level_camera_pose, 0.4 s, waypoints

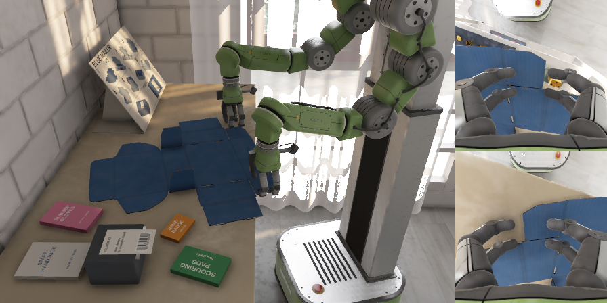R 8 737 1293, 4 99 -15, 22 -16 -96, 46, tips 18 -31 131, 18 31 130, -18 31 130, -18 -31 131. L 89 737 946, -4 99 15, 22 16 -96, 47, tips 18 31 131, 18 -31 130, -18 -31 130, -18 31 130. Base. Camera 754, -1 55 84, 100 2 0
R502684573504599485522484404046t500500500i500500500m500500500r500500500 L522684486496599515522516404047t500500500i500500500m500500500r500500500 B500500500

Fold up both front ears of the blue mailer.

R502688572504599485523484404046i500499500m500499500 L523688486496599515522516404047i500500501m500500501
